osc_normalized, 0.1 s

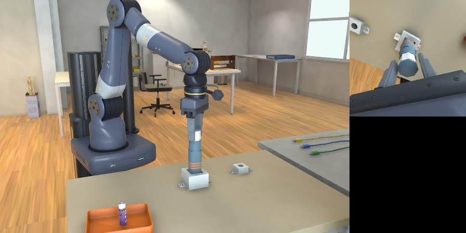R 475 131 171, 0 -1 -100, 50 -87 1, 47. Camera 1214 -432 480, -81 53 -26, 55 83 -1

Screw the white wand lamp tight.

[0.000, 0.000, 0.002, -0.001, 0.002, 0.165, 0.15]
